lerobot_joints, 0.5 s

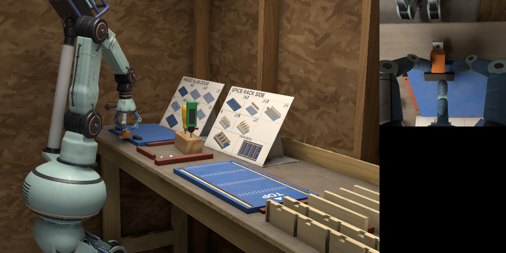R joints -37 -12 137 -10 47 -16, 210 160 62, 1 0 -100, 51 86 0, 37, tips 0 -28 132, 23 13 132, -23 13 132. Torso joints 162. Base. Camera -642 -2076 548, 46 87 -19, 88 -47 0
{"j1.pos": -37.5, "j2.pos": -12.3, "j3.pos": 136.6, "j4.pos": -9.7, "j5.pos": 46.8, "j6.pos": -16.1, "grip.pos": 26, "thumb_x.pos": 0.0, "thumb_y.pos": -27.5, "thumb_z.pos": 132.4, "index_x.pos": 22.9, "index_y.pos": 12.9, "index_z.pos": 132.3, "middle_x.pos": -23.0, "middle_y.pos": 12.9, "middle_z.pos": 132.5, "t1.pos": 161.7, "forward.pos": 0.0, "left.pos": 0.0, "turn_left.pos": 0.0}

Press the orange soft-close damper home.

{"j1.pos": -38.6, "j2.pos": -7.8, "j3.pos": 135.8, "j4.pos": -10.5, "j5.pos": 43.6, "j6.pos": -14.0, "grip.pos": 26, "thumb_x.pos": 0.0, "thumb_y.pos": -27.4, "thumb_z.pos": 132.4, "index_x.pos": 22.5, "index_y.pos": 12.2, "index_z.pos": 132.2, "middle_x.pos": -23.3, "middle_y.pos": 13.2, "middle_z.pos": 132.7, "t1.pos": 161.6, "forward.pos": 0.2, "left.pos": 0.2, "turn_left.pos": 0.0}
